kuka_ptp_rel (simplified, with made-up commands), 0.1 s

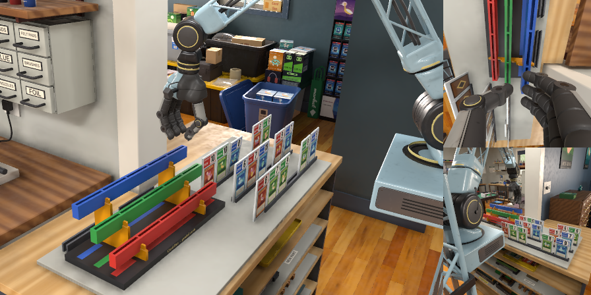R joints -16 29 1 101 -2 47 23, 713 188 252, 7 0 -100, 99 -8 7, 17, tips 0 -20 175, 30 19 178, 0 20 178, -30 20 178. Torso joints 582. Base. Camera 92 1245 743, 39 -83 -40, -89 -45 5

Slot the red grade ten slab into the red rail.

PTP_REL {A1 1.93, A2 -0.59, A3 -0.16, A4 2.59, A5 0.18, A6 -2.22, A7 -2.31}
GRIP(22.5)
